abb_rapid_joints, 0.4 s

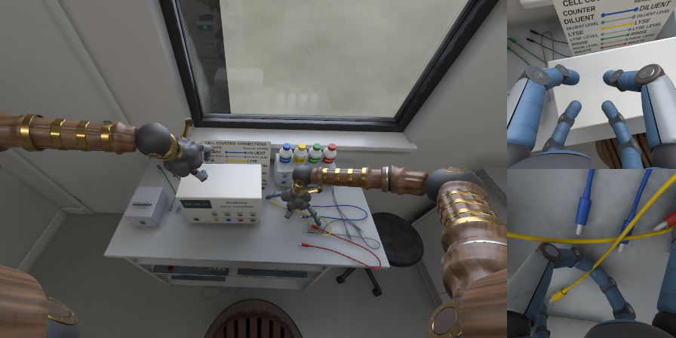R joints 44 71 -120 98 64 -65 -83, 595 -188 838, 0 0 -100, -85 52 0, 0, tips 0 -9 165, 136 0 165, -1 11 165, -136 0 165. L joints 61 100 -106 136 54 -61 -149, 617 212 1164, 49 -10 -87, 45 -82 35, 56, tips 0 37 179, 38 -1 179, 0 -38 179, -38 0 179. Torso joints 501. Base. Head 0 50. Camera 115 1 1741, 64 0 -77, 0 -100 0
T_ROB_R: MoveAbsJ [44.4,70.9,-120.1,98.4,64.4,-64.9,-83.5], vmax, fine, tool0;
T_ROB_R: g_MoveTo 0.2;
T_ROB_R: Set_thumb [0.0,-8.9,164.8];
T_ROB_R: Set_index [136.4,-0.1,165.1];
T_ROB_R: Set_middle [-0.9,11.0,165.2];
T_ROB_R: Set_ring [-136.4,0.1,164.9];
T_ROB_L: MoveAbsJ [60.5,99.9,-106.3,136.2,54.1,-60.9,-149.2], vmax, fine, tool0;
T_ROB_L: g_MoveTo 55.6;
T_ROB_L: Set_thumb [0.0,37.5,178.8];
T_ROB_L: Set_index [37.6,-0.6,179.2];
T_ROB_L: Set_middle [-0.1,-37.7,178.9];
T_ROB_L: Set_ring [-37.9,0.1,178.7];
Set_torso [501.2];
Set_base [0.0,0.0,0.0];
Set_head [0.1,50.1];

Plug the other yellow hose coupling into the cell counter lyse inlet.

T_ROB_R: MoveAbsJ [45.6,73.1,-118.6,101.8,65.8,-66.9,-82.8], vmax, fine, tool0;
T_ROB_R: g_MoveTo 0.0;
T_ROB_R: Set_thumb [0.0,1.8,156.6];
T_ROB_R: Set_index [123.6,-0.1,173.4];
T_ROB_R: Set_middle [0.3,-5.2,153.0];
T_ROB_R: Set_ring [-123.5,0.1,173.3];
T_ROB_L: Set_thumb [0.0,38.0,179.0];
T_ROB_L: Set_index [37.6,-0.5,179.2];
T_ROB_L: Set_middle [0.0,-37.6,179.0];
T_ROB_L: Set_ring [-38.1,0.2,178.8];
